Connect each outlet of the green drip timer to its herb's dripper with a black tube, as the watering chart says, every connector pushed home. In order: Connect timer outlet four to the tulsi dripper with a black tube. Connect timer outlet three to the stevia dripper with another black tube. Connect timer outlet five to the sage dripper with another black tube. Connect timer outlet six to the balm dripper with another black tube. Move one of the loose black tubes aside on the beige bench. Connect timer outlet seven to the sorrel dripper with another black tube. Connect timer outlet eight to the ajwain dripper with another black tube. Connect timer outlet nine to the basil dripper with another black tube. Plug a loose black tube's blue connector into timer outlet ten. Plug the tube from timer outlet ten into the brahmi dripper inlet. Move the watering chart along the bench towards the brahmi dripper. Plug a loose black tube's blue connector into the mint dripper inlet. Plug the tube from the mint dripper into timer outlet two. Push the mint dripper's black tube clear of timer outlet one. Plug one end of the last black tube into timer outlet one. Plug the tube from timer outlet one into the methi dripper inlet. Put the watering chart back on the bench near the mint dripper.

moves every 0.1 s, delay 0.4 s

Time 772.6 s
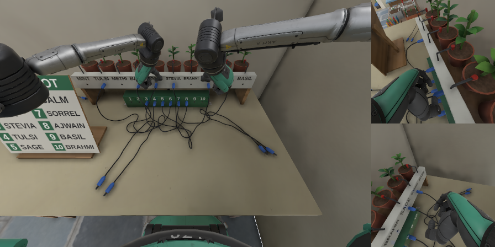C550 R525567357476579556596529500015t517526606i517568608m506543574r490541566l479539560e584506291 L461580380529589535594467505015t517474606i517432607m506457574r490460565l478460559e421526297 E500543

R509495481492515504500 L505479486503516499500
R507496484493516504500 L505486488503517498500
R506497486494517504500 L504491489503517498500
R504499487494518504500 L504494490503516498500
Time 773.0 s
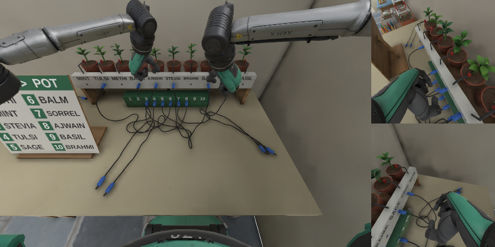C550 R530565350477584549594532488015t517526606i517568608m506543574r490541566l479539560e588505289 L463566374534588533594466492014t517474606i517432608m506457574r490460566l479461560e413521293 E500543

R503499488495518503500 L505497490503515498500
R502500489496517503500 L505500490503515498500
R501501490498517503500 L505501491503515498500
R501501491498518503500 L505501491502515497500
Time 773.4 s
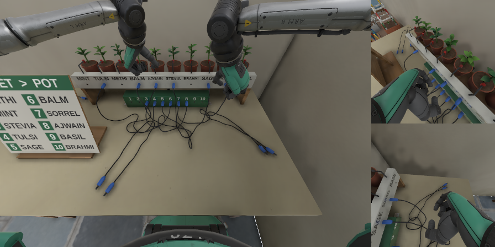C550 R533564343483587545587535464015t517526606i517568608m506543574r490541566l479539560e590505288 L465559369544586528588466468014t517474606i517432608m506457574r490460566l479461560e406519288 E500543

R500501492498519502500 L505501491502514497500
R500502492499518502500 L505501491503513497500
R500503492500518501500e497498501 L505500490503513498500
R500503493500518501500 L505499489502512498500
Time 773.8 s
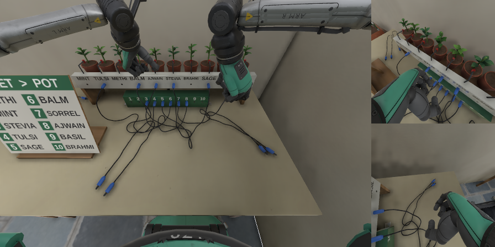C550 R535564338490589545573537442015t517526606i517568608m506543574r490541566l479539560e590506288 L468558364551583522578466448014t517474606i517432608m506457574r490460566l479461560e399521284 E500543

R499504494500518500500 L504496489502511497500
R499506494500518498500 L504494488502511497500
R499506495501515497500 L504493489502509498500
R499504497501511498500 L503493491501506499500
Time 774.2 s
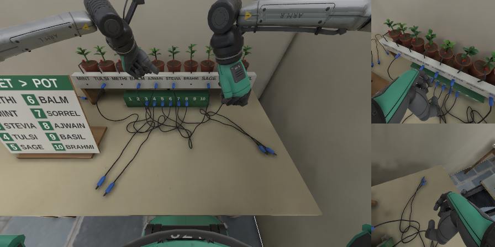C550 R535565335500589545554538425015t517526606i517568608m506543574r490541566l479539560e589507289 L470559360558581514565465432014t517474606i517432608m506457574r490460566l479461560e395523281 E500543

R500503498500507499500 L502494494
R501501499500503499500
hold
hold
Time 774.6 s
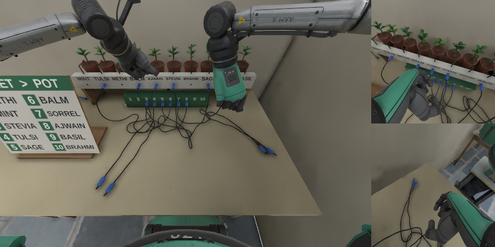C550 R535567333514588545534538414015t517526606i517568608m506543574r490541566l479539560e587507290 L472557355562578507553466422014t517474606i517432608m506457574r490460566l479461560e391524277 E500543

hold
hold
L501500500
L502500500
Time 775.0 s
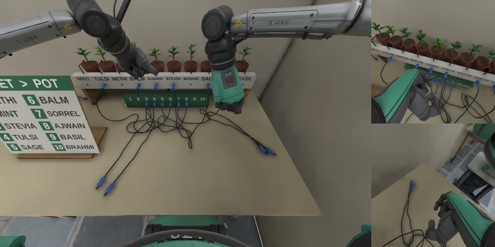C550 R536568332518588544529538412015t517526606i517568608m506543574r490541566l479539560e586507291 L473556354562578506551466421014t517474606i517432608m506457574r490460566l479461560e391524277 E500543

hold
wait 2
B500498499
B498490499
B495480499
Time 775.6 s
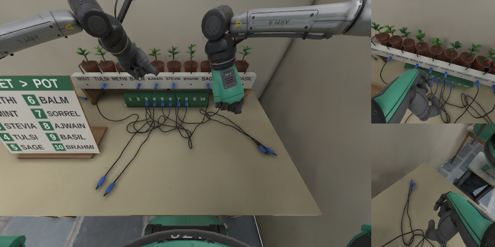C550 R536568332518588544530538412015t517526606i517568608m506543574r490541566l479539560e586507291 L473556354562578506551466421014t517474606i517432608m506457574r490460566l479461560e391524277 E500543

B494476500
R505500498 B495482499
hold
hold
hold
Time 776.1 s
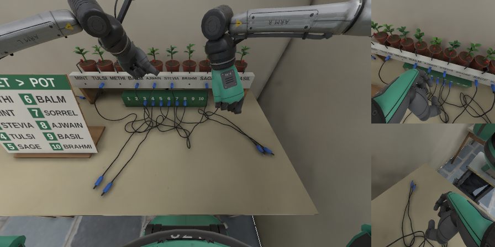C550 R536568332518588544530538412015t517526606i517568608m506543574r490541566l479539560e588507290 L473556354563578506551465421014t517474606i517432608m506457574r490460566l479461560e392524276 E500543

hold
hold
hold
hold
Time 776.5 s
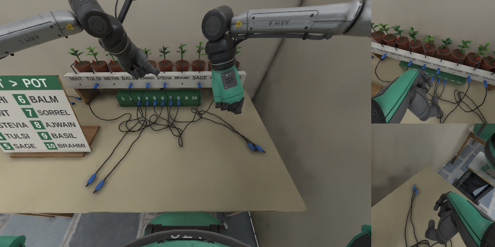C550 R535568332517588544529538412015t517526606i517568608m506543574r490541566l479539560e585508291 L473555354562578506551466421014t517474606i517432608m506457574r490460566l479461560e390524277 E500543

hold
hold
hold
R503505496499502500500 L505501498500501500500
